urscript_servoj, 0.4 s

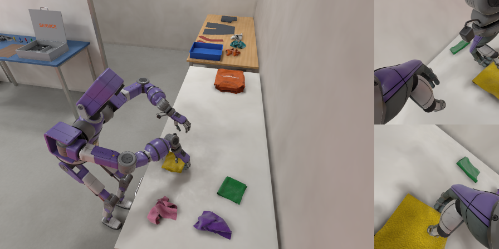R joints 107 -4 -87 62 -125 77 -115, 572 128 829, -24 -2 -97, 97 7 -24, 44, tips 15 17 124, 21 76 125, 4 76 125, -13 77 122. L joints 76 84 -49 126 47 -52 47, 515 315 943, 26 4 -97, -96 11 -25, 40, tips 15 -20 124, 21 -75 125, 4 -74 125, -12 -75 122. Torso joints 371. Base. Camera 897 -719 1956, -24 71 -66, 94 34 2
servoj([1.8698, -0.0680, -1.5112, 1.0875, -2.1736, 1.3477, -2.0070]) # right
rq_move(139) # right
set_thumb([0.015, 0.017, 0.124]) # right
set_index([0.021, 0.076, 0.125]) # right
set_middle([0.004, 0.076, 0.125]) # right
set_ring([-0.013, 0.077, 0.122]) # right
servoj([1.3274, 1.4647, -0.8503, 2.2076, 0.8137, -0.9085, 0.8217]) # left
rq_move(149) # left
set_thumb([0.015, -0.020, 0.124]) # left
set_index([0.021, -0.075, 0.125]) # left
set_middle([0.004, -0.074, 0.125]) # left
set_ring([-0.012, -0.075, 0.122]) # left
set_torso([0.371])
set_base([0.000, 0.000, 0.0000])

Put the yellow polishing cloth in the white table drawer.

servoj([1.8611, -0.0703, -1.5179, 1.0801, -2.1797, 1.3368, -2.0056]) # right
rq_move(148) # left
set_thumb([0.015, -0.019, 0.124]) # left
